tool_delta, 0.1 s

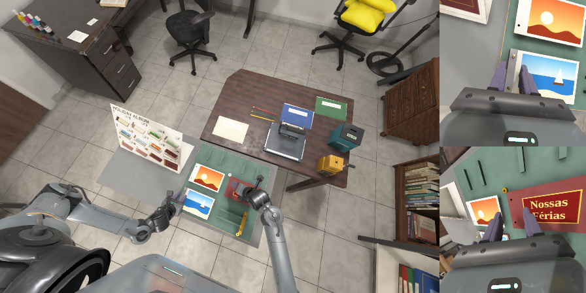R 92 882 121, -30 87 38, 83 44 -34, 44. L -206 927 72, 21 82 53, 93 0 -37, 30. Base. Camera 979, 0 93 36, 100 0 0

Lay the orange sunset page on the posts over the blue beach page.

R494468526 L526501497498498498540 B500500500
